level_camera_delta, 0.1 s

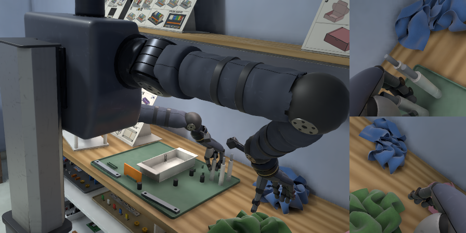R 303 501 805, 0 100 0, 78 0 62, 96, tips 15 -12 123, 21 106 124, 4 106 125, -13 107 122, -28 104 102. L 199 589 1177, 0 100 0, -94 0 -34, 9, tips 16 -36 123, 23 -59 125, 6 -60 125, -10 -40 64, -21 -39 58. Base. Camera 653, 2 31 95, 100 -8 0

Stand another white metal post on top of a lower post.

R500500500 L500493500500500500491t503474489i498515494m499513494r500500497l501500497 B500500500
